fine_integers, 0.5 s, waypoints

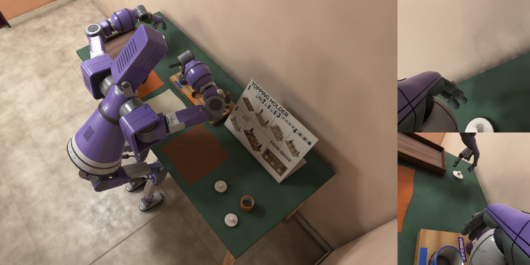R 478 89 115, -1 -2 -100, 50 87 -2, 81, tips 15 -1 124, 24 94 125, 6 95 125, -10 40 66. L 585 505 61, 0 0 -100, -96 -29 0, 75, tips 15 -1 125, 24 -91 125, 7 -92 125, -10 -40 66. Base. Camera -140 -892 1367, 31 42 -85, 80 -60 -1
47835,8934,11461,-8038,-30265,294,8094,1462,-143,12432,2389,9443,12530,627,9460,12533,-993,4041,6599,58536,50498,6112,-25263,18665,58,7518,1457,-125,12450,2410,-9132,12542,664,-9155,12518,-975,-4027,6604,0,0,0

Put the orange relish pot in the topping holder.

44291,-10007,12230,-13030,-28658,-44,8103,1468,-143,12436,2385,9462,12528,622,9479,12533,-991,4048,6551,58502,50496,6093,-25263,18661,67,7489,1466,-208,12452,2407,-9150,12541,660,-9173,12520,-979,-4051,6593,-19,-8,0
